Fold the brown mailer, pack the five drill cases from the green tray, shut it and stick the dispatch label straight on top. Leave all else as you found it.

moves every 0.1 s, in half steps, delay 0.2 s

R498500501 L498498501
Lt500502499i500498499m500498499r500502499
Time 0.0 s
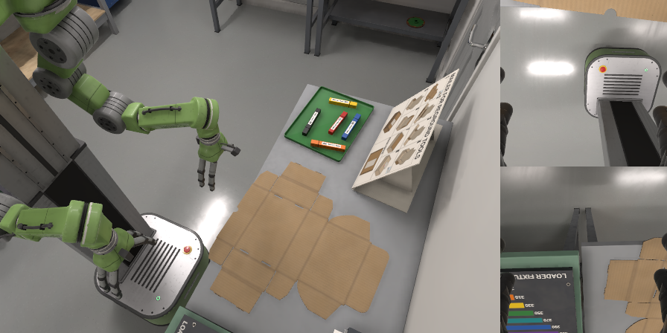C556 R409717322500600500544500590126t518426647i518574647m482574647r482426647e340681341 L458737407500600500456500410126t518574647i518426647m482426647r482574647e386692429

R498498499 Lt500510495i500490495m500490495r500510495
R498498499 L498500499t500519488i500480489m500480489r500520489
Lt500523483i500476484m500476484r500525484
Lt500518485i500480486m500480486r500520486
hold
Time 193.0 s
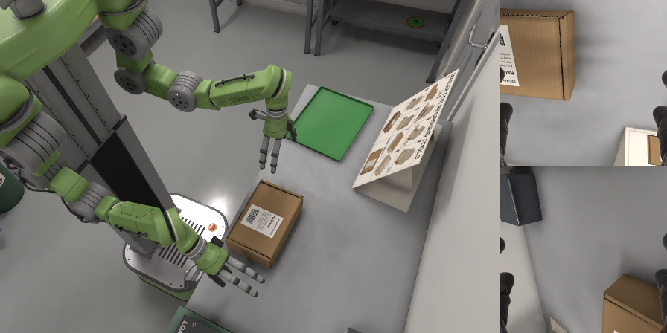C556 R476741317560574469435567535126t519426646i518574646m482574647r482426647e372718368 L506729414501599483548514587126t519574647i518426646m482426647r482574646e437694449

hold
L498500501
hold
hold
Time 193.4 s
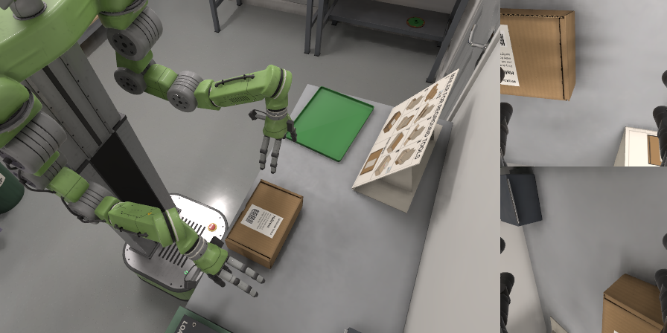C556 R476741317560574469435567535126t519426646i518574646m482574647r482426647e372718368 L506729414501599483548514587126t519574647i518426646m482426647r482574646e437694449

hold
hold
hold
hold
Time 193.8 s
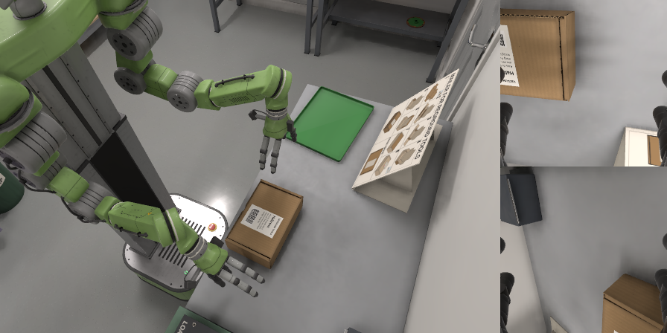C556 R476741317560574469435567535126t519426646i518574646m482574647r482426647e372718368 L506729414501599483548514587126t519574647i518426646m482426647r482574646e437695449

done
